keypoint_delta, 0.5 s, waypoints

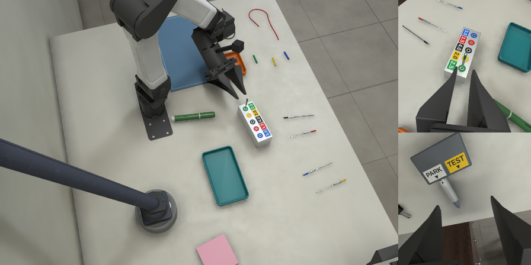R 359 791 41, 0 100 5, -28 -5 96, 75. L 106 833 513, 48 55 -68, -83 2 -56, 22. Camera 918, 0 90 43, 100 0 0

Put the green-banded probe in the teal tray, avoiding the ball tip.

L512500484505497502497499498
